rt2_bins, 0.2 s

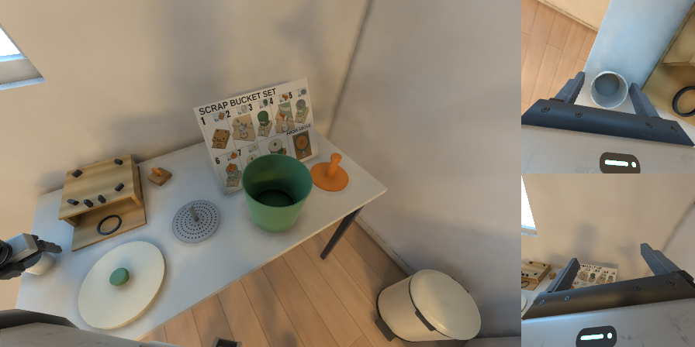R 390 -180 684, 81 58 -7, 55 -72 43, 110. L 203 627 29, 21 25 -94, 77 -64 0, 80. Base. Head 9 49. Camera 117 12 581, 65 10 -75, 15 -99 0

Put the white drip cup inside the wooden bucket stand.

0 128 128 128 128 128 128 0 128 128 128 126 128 128 151 128 128 128 128 128
